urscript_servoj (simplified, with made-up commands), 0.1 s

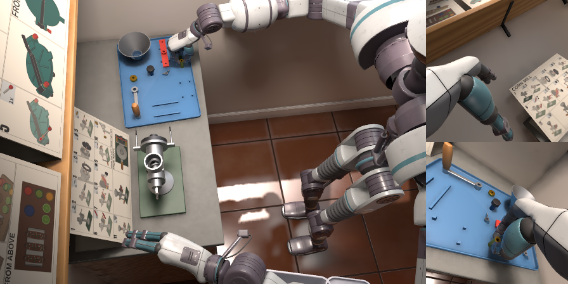R joints 10 54 -5 102 41 -62 22, 608 -518 904, 0 0 -100, 99 -11 0, 0, tips 20 43 153, 26 72 155, 9 54 87. L joints 46 72 -40 120 32 -29 47, 696 301 1215, 60 -22 -77, -72 26 -64, 119, tips 21 14 152, 30 -130 154, 6 -130 154. Torso joints 568. Base. Camera 571 515 2225, -4 -44 -90, -100 8 0
right: servoj([0.1713, 0.9428, -0.0864, 1.7871, 0.7226, -1.0740, 0.3842])
right: rq_move(255)
right: set_thumb([0.020, 0.043, 0.153])
right: set_index([0.026, 0.072, 0.155])
right: set_middle([0.009, 0.054, 0.087])
left: servoj([0.7990, 1.2611, -0.7042, 2.0962, 0.5611, -0.5011, 0.8228])
left: rq_move(0)
left: set_thumb([0.021, 0.014, 0.152])
left: set_index([0.030, -0.130, 0.154])
left: set_middle([0.006, -0.130, 0.154])
set_torso([0.568])
set_base([0.000, 0.000, 0.0000])

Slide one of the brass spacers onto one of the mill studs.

right: servoj([0.1669, 0.9532, -0.0715, 1.8005, 0.7457, -1.0771, 0.3830])
right: set_thumb([0.023, 0.059, 0.147])
right: set_index([0.028, 0.053, 0.148])
right: set_middle([0.009, 0.054, 0.083])
left: servoj([0.7978, 1.2626, -0.7030, 2.0977, 0.5601, -0.5006, 0.8245])
left: set_thumb([0.021, 0.013, 0.152])
